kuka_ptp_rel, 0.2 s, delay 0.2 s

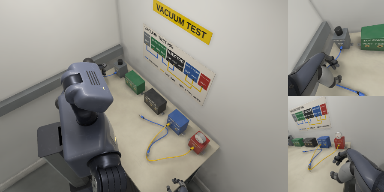R joints -22 31 13 108 94 -67 -21, 350 -232 133, -18 72 -67, 93 35 13, 26, tips 15 26 125, 24 67 125, 6 68 125, -10 40 66, -21 39 60. L joints -37 23 66 104 43 -73 16, 165 648 124, 4 -20 -98, -48 -86 15, 26, tips 15 -26 124, 24 -67 125, 6 -67 125, -10 -40 66, -21 -39 59. Torso joints 870. Base. Camera 117 -436 1246, 20 57 -79, 95 -33 1

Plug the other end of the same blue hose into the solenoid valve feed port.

R: GRIP(25.9)
L: PTP_REL {A1 -1.94, A2 -1.67, A3 0.76, A4 -1.23, A5 8.58, A6 1.71, A7 -10.57}
L: GRIP(26.2)
